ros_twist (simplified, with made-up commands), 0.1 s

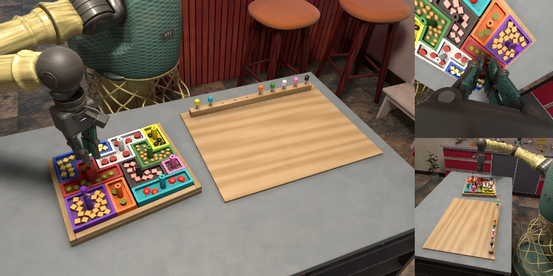R 524 -549 146, 0 -1 -100, 8 -100 1, 14. Base. Camera 1127 -778 748, -49 53 -69, 73 69 2

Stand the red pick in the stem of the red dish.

twist: {linear: {x: -0.002, y: 0.000, z: -0.017}, angular: {x: 0.00, y: 0.00, z: 0.00}}
gripper: {position: 0.006}
cmd_vel: {linear: {x: 0.000, y: 0.000}, angular: {z: 0.00}}
